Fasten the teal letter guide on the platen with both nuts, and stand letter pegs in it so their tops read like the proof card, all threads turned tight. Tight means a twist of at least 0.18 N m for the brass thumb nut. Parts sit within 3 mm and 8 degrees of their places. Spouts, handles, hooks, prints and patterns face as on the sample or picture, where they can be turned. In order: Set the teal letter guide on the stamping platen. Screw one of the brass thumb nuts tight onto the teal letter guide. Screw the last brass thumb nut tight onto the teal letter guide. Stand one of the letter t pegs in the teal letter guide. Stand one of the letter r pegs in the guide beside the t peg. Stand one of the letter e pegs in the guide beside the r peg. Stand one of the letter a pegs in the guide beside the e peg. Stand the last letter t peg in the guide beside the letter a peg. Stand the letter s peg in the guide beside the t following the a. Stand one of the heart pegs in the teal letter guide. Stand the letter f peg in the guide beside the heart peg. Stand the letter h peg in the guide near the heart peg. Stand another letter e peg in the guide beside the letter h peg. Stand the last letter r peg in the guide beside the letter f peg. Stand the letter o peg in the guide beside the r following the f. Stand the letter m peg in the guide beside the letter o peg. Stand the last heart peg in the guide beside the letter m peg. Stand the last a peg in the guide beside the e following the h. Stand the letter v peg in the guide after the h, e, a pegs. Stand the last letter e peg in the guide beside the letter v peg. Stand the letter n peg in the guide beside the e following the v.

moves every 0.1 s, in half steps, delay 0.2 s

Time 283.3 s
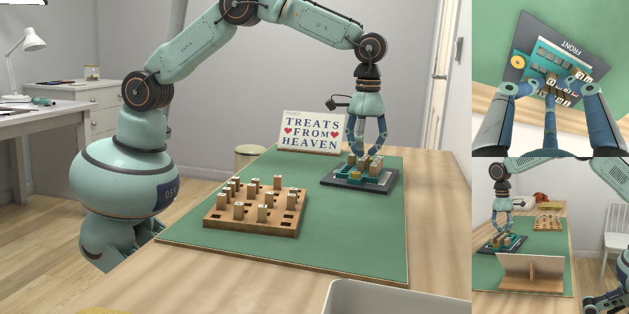C514 R582561531500600501547499588024t500481646i517510646m481511647e505476563

R424496444500574502500
R416500440500584502500
R412500436500586502500
R412500436500586502500
R412500436500586502500
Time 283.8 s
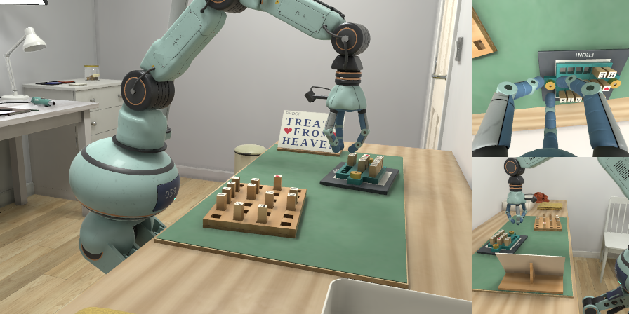C514 R565558519500600501589499546024t500480646i517510646m482511646e495467560

R412502436500586502500
R412500436500586502500
R412500436500586502500
R412500436500586502500
R412502436500584502500
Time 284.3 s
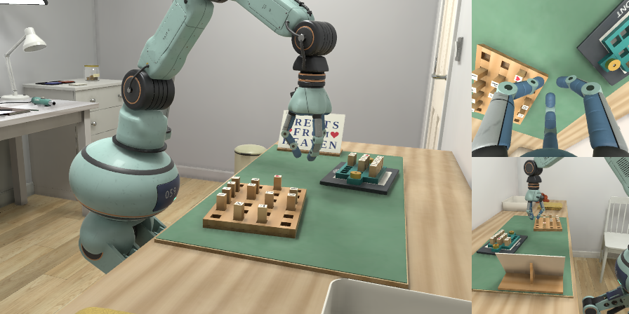C514 R541558501500600501594500466025t500480646i517510646m482511646e484461556

R414502438498584502500
R424504446498574502500
R438508456500560502500
R456518470500542500500
R476526482498524500500
